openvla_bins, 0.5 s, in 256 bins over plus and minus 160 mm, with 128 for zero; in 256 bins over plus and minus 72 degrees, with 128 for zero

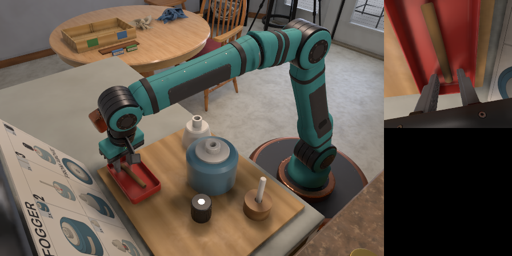R -198 104 818, -14 67 73, -71 44 -54, 30. Camera 635, -1 -77 -63

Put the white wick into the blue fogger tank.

160 84 83 131 114 120 92
